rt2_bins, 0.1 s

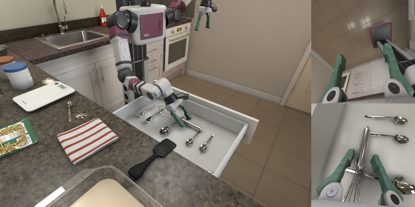R 574 -169 787, 60 22 -77, 18 -97 -14, 45. L 271 288 1122, 0 0 -100, 0 -100 0, 100. Camera 1004 -731 1368, -63 53 -57, 65 76 0

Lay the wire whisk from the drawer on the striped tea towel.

0 128 128 128 128 128 128 241 128 128 128 128 128 128 0
